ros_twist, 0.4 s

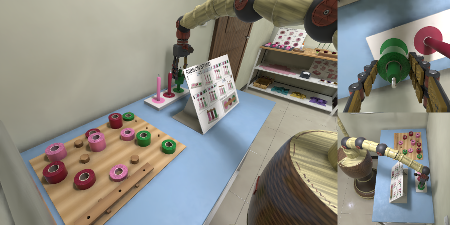R 754 -422 906, -1 0 -100, 37 93 0, 56. Base. Camera 288 416 1262, 44 -70 -55, -83 -56 5

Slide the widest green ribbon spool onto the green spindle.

twist: {linear: {x: -0.001, y: 0.002, z: -0.103}, angular: {x: 0.00, y: 0.00, z: 0.00}}
gripper: {position: 0.046}
cmd_vel: {linear: {x: 0.000, y: 0.000}, angular: {z: 0.000}}
